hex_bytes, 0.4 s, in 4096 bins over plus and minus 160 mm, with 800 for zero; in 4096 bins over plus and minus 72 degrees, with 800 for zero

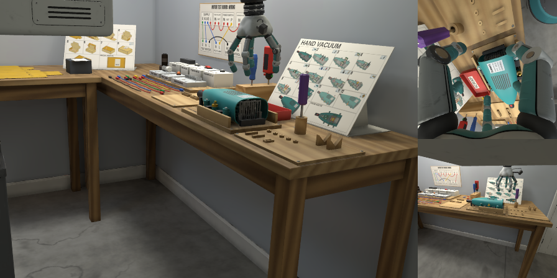R 147 136 1299, 12 99 6, -68 4 73, 119, tips 0 -70 147, 62 -20 147, 39 53 147, -39 53 147, -62 -20 147. Base. Camera 1179, 1 27 96, 100 -4 0

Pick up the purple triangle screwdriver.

61A3E075B7D288A80D6FB80088380075E82A80079E7718028627718028B482D800800800800
